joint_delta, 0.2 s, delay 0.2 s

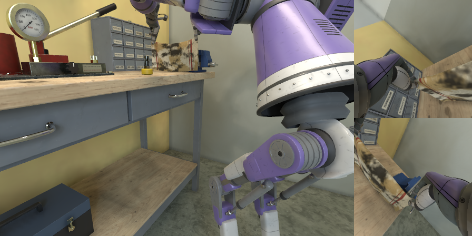R joints 147 -1 -94 83 -98 103 -74, 516 87 1079, -1 -2 -100, 89 -46 0, 0, tips 14 38 123, 17 55 124, 6 45 63, -10 43 56. L joints -33 131 66 77 85 -36 10, 720 286 1078, 39 10 -92, -87 37 -33, 0, tips 15 -37 125, 16 -53 126, 6 -45 63, -10 -43 55. Torso joints 366. Camera -492 464 939, 93 -25 -27, -26 -97 1

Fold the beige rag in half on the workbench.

R474474503542498486576500t504528487i505474486m500500501r500500500 L505441478553499488487500t504466484i507532482m500500501r500500500
